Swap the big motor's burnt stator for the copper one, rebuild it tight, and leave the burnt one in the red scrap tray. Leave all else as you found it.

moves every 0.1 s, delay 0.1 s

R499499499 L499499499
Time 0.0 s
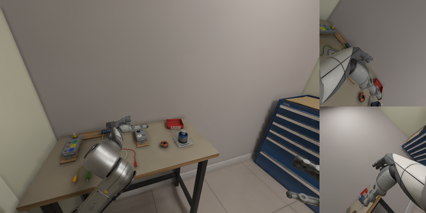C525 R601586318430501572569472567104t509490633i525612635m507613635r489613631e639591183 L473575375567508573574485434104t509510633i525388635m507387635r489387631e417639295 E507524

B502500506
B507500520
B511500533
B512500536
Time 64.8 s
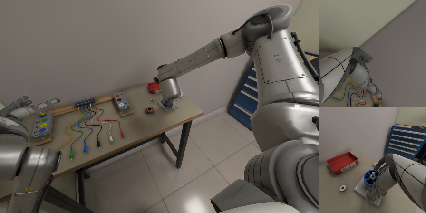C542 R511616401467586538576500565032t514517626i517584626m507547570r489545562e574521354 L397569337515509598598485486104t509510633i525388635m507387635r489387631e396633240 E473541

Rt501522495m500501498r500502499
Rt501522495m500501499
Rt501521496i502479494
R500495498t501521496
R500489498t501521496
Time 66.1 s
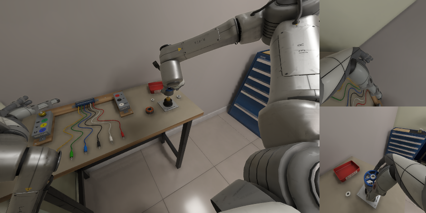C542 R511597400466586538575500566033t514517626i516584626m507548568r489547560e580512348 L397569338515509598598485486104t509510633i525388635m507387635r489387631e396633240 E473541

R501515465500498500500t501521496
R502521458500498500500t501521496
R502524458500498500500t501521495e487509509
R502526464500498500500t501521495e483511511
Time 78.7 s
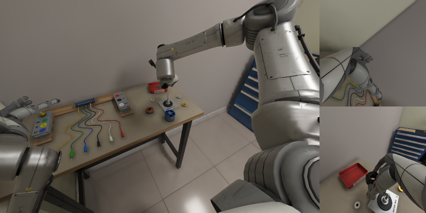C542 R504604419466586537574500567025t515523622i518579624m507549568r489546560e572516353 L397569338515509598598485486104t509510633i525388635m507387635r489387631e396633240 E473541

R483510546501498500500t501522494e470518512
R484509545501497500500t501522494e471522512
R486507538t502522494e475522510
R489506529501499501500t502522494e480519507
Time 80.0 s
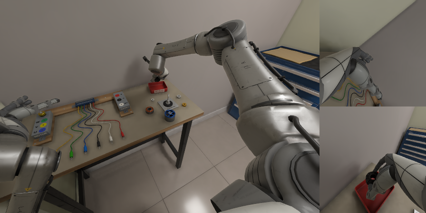C542 R493610448464586536570500571025t515523622i518579624m507549568r489546560e554530360 L397569337515509598598485486104t509510633i525388635m507387635r489387631e396633240 E473541

R502512496500495500500t502522494
R502518496501494500500t502522494
R502520496501496500500t502522494
R501519497500498500500t502522494
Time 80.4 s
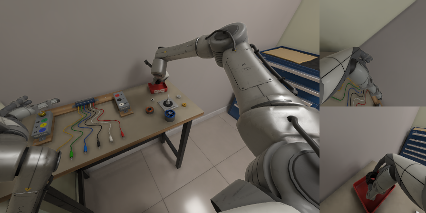C542 R494616447462586534565500576025t515523622i518579624m507549568r489546560e555533361 L397569337515509598598485486104t509510633i525388635m507387635r489387631e396633240 E473541

R500514498t502522494
R500510499t502522494
R500505499t502522494
R500503498t502520495i503479493
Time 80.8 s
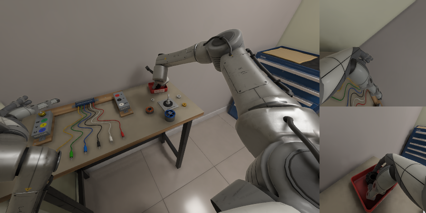C542 R494623447461586533564500577025t515523622i518579624m507549568r489546560e555537361 L397569337515509598598485486104t509510633i525388635m507387635r489387631e396633240 E473541

R500501498t501509498i501490497
R500500498500499500500t500499500i500499500
Ri500501500
hold
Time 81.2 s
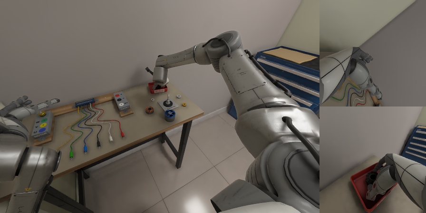C542 R494624447461586533564500577026t515522622i518579624m507549568r489546560e555538362 L397569337515509598598485486104t509510633i525388635m507387635r489387631e396633240 E473541

R500499499t500501500i500501500
Rt500499500i500502500
Rt499495502i499505502m500499502r500499502
Rt499494503i499507504m500499506r500499505
Rt499496502i499503502m500499506r500499507
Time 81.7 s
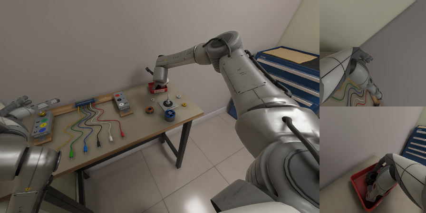C542 R494625447461586532563500577033t514518624i517584625m507548569r489546561e555538362 L397569337515509598598485486104t509510633i525388635m507387635r489387631e396633240 E473541

Rt500499501m500500507r500499506
R500498499500499500500m500500506r500499505
R500493498m500500505r500499504
R500486497t500499501i500500501
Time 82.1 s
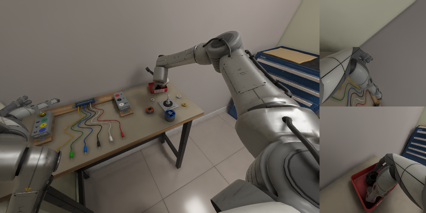C542 R494624447460586532563500578035t514516625i516586626m507547578r489544569e555538362 L397569337515509598598485486104t509510633i525388635m507387635r489387631e396633240 E473541

R500477493i500501501m500500502
R499470486i500501501r500500501
R498472474
R498479462500499500500e511476493
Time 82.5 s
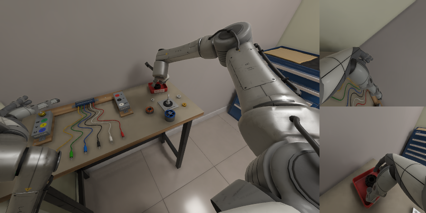C542 R494616444460586532563500578037t513515626i516587627m507547580r489544571e558532360 L397569337515509598598485486104t509510633i525388635m507387635r489387631e396633240 E473541

R497488453
R496494448
R496497447499499500500
R496497447
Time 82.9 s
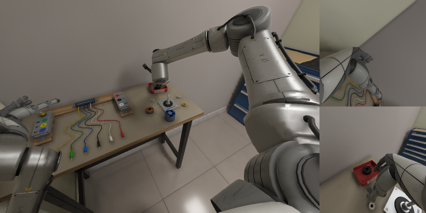C542 R493610425460586532562500578037t513515626i516587628m507547580r489544571e564522357 L397569337515508598598485486104t509510633i525388635m507387635r489387631e396633240 E473541

R496497447499499499500
R496497446
R496497447499499500500e495491498
R496497449
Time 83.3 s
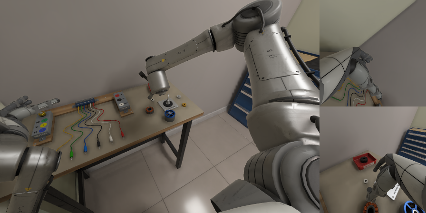C542 R491609400460586531561500579037t513515626i516587628m507547580r489544571e566518355 L397569338515509598598485486104t509510633i525388635m507387635r489387631e396633240 E473541

R497499457499499499500
R498502467
R498505479
R499508489
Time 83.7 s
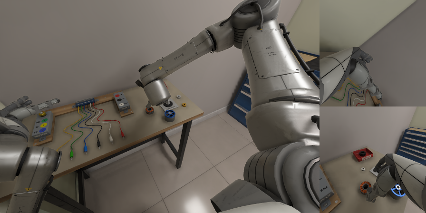C542 R490609383460586530560500580037t513515626i516587628m507547580r489544571e563516355 L397569338515509598598485486104t509510633i525388635m507387635r489387631e396633240 E473541

R500507496
R500505498
hold
R500500499
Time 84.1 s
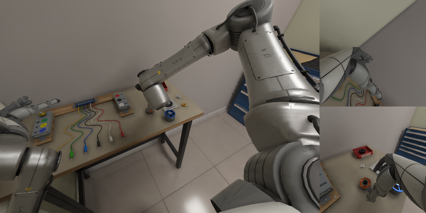C542 R490612382460587530560500580037t513515626i516587628m507547580r489544571e561518356 L397569338515509598598485486104t509510633i525388635m507387635r489387631e396633240 E473541

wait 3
R498503501
R494508504
R491514507
R489518508
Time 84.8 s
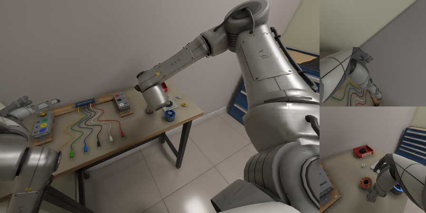C542 R489614383460587530560500580037t513515626i516587628m507547580r489544571e559519357 L397569338515509598598485486104t509510633i525388635m507387635r489387631e396633240 E473541

R491519506e485514506
R494517503e486510504
R497512502e491509503
R498508501t501502498i500498498
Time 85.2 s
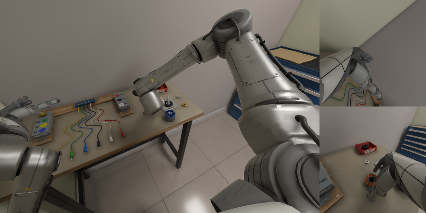C542 R485622386460587530560500580037t513515626i516587628m507547580r489544571e553524359 L397569338515509598598485486104t509510633i525388635m507387635r489387631e396633240 E473541

R499504500t501506496i500494496
R500502499t502508496i501492496
R500501499t502509498i501491498
Rt500501501i500501500
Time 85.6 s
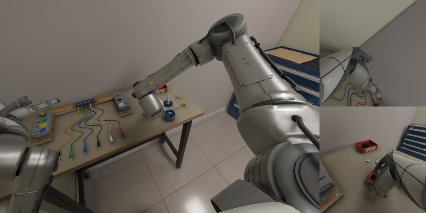C542 R484625386460587530560500580030t514519624i516583625m507547580r489544571e552527360 L397569337515509598598485486104t509510633i525388635m507387635r489387631e396633240 E473541

Rt499506502i501491498m500500498r500500498
Rt501519498i503480493m500500496r500500497
Rt502529493i505471488r500500497
Rt502529492i505474489m500500497r500500497
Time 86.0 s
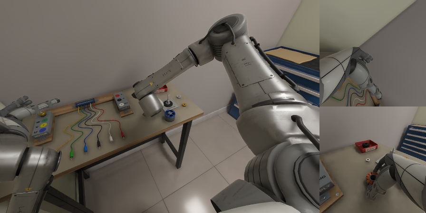C542 R484625386460587530560500580026t515521624i517579624m507548578r489544570e552527360 L397569338515509598598485486104t509510633i525388635m507387635r489387631e396633240 E473541

Rt503530487i505472487m500500497r500500497
Rt503529487m500500497r500500497
Rt502526489i502473488m500500497r500500497
Rt502524492i501475490m500500497r500501497
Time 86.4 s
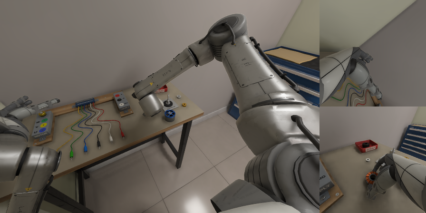C542 R484625386460587530560500580024t515523623i520579623m507548575r489544566e552527360 L397569338515509598598485486104t509510633i525388635m507387635r489387631e396633240 E473541

R500497499t503527492i503472488m500500497r500501497
R500491499t503528491i505472488m500500497r500501497
R501483500t503528491m500500497r500501498
R505473501500501500500t503528491m500501498
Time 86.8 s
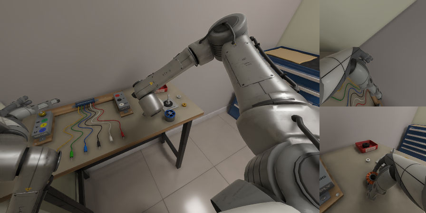C542 R484624386460587530560500580025t515522622i520578623m507548570r489545562e552526360 L397569337515509598598485486104t509510633i525388635m507387635r489387631e396633240 E473541

R511465504500502500500t503528491m500501498r500502499
R522466511500505500500t503528491
R533471517500508500500t503528492
R539476521500509500500t503528492i502473488e533487488
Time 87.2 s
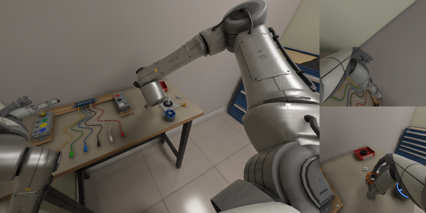C542 R489611389461587532563500578025t515522622i520578623m507549568r489547560e561518356 L397569337515508598598485486104t509510633i525388635m507387635r489387631e396633240 E473541

R540480521500509500500t503528492e531490488
R535489518501508500500t503528491e524497492
R527500514501506500500t504528491
R516513508500504500500t504528492i505474489
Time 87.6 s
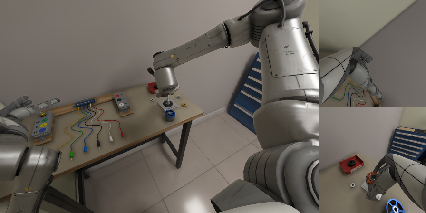C542 R506604398465586536573500569025t515522622i517578623m507549567r489547560e575514351 L397569338515509598598485486104t509510633i525388635m507387635r489387631e396633240 E473541

R508520504500503500500t504527492
R503520500t503527492
R500513499t504527492
R500507498t504527492
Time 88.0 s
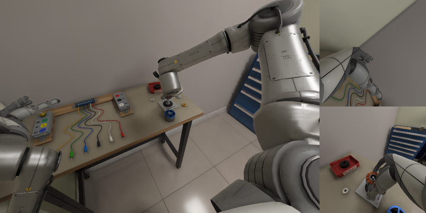C542 R511611401467586538576500566025t515522622i518578623m507549567r489547560e576518353 L397569338515509598598485486104t509510633i525388635m507387635r489387631e396633239 E473541

R501503498t504527492
R500501498t504527492
R500500499t504527492
R500499499
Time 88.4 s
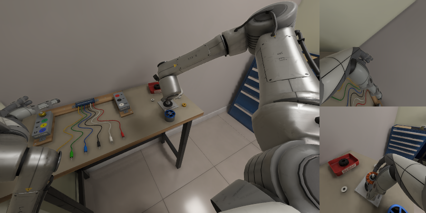C542 R511614401467586538576500566025t515522622i518578623m507549567r489547560e575520353 L397569337515509598598485486104t509510633i525388635m507387635r489387631e396633239 E473541

hold
hold
R500499500
R500500500
R500502500
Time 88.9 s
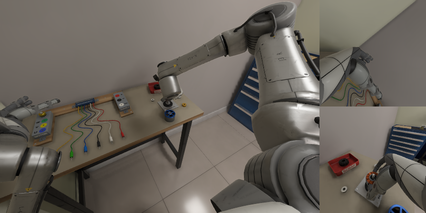C542 R511614402467586538576500565025t515522622i518578623m507549567r489547560e575520354 L397569338515509598598485486104t509510633i525388635m507387635r489387631e396633239 E473541

R500504499
R500504499
R500503499
R500504499
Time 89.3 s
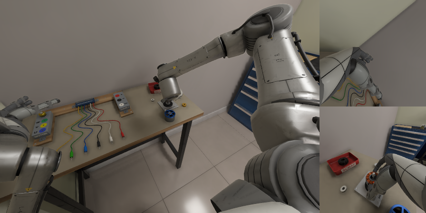C542 R511616402467586538576500565025t515522622i518578623m507549567r489547560e574521354 L397569338515509598598485486104t509510633i525388635m507387635r489387631e396633239 E473541

R500505498
R500505499
R500505499
R500506499
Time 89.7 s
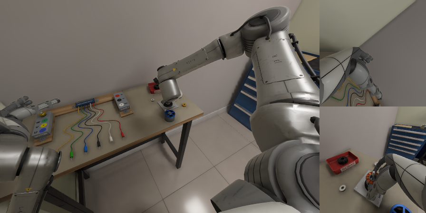C542 R511618402467586538576500565025t515522622i519578623m507549567r489547560e574522355 L397569338515509598598485486104t509510633i525388635m507387635r489387631e396633240 E473541

R500507499
R499507499
R499506499
R500506499
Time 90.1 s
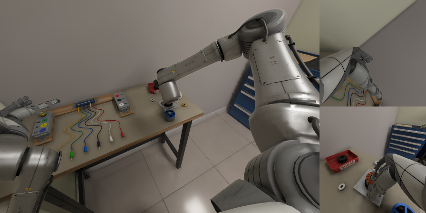C542 R511620402467586538576500565025t515522622i519578623m507549567r489547560e573524356 L397569338515509598598485486104t509510633i525388635m507387635r489387631e396633240 E473541

R500506499
R500507499e492504503
R500507499
R500499499
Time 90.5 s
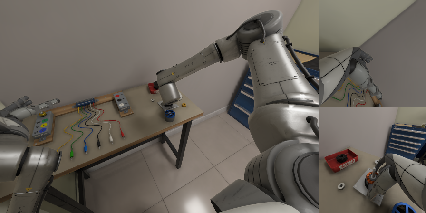C542 R511622402467586539576500565025t515522621i519578623m507549567r489547560e572525356 L397569338515508599598485486104t509510633i525388635m507387635r489387631e396633240 E473541

hold
Rt506528492
hold
hold
hold
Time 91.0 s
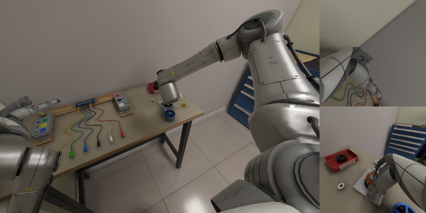C542 R511621402467586538576500565025t515522622i519578623m507549567r489547560e572524356 L397569338515509598598485486104t509510633i525388635m507387635r489387631e396633239 E473541

R500499499
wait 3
R500499499t507528492
Rt507528492
Rt507528492
Rt507528492
Rt506523494i502479492
Rt502509499i500491498
R499500499500499500500t500499500i500500501
Ri501500500
Ri501500500
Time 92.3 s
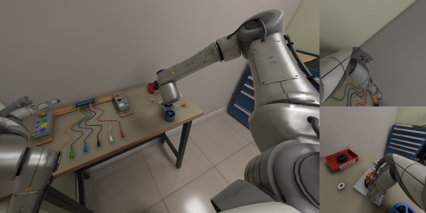C542 R511621402467586538575500566027t515521622i518579623m507549567r489547560e573524356 L397569338515509598598485486104t509510633i525388635m507387635r489387631e396633239 E473541

Rt500499500i500500499
Rt500498500i500502500
Rt499494504i499506504m500499503r500499503
R500499499t499495505i498508506m500498507r500499505
R500492499t499498503i498505504m500498508r500499506
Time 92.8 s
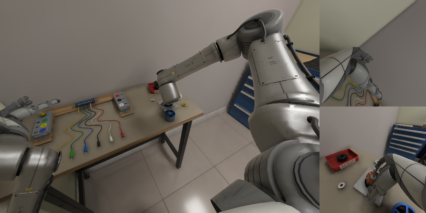C542 R511622402466586538575500566034t514516624i518584626m507548569r489546562e572524356 L397569338515509598598485486104t509510633i525388635m507387635r489387631e396633239 E473541

R501484498t501503499i499498498m499500510r500497508
R505475497t502507496i500493495
R510469497500502500500i500490496
R518474495500504500500t501502498i500496498m500500501
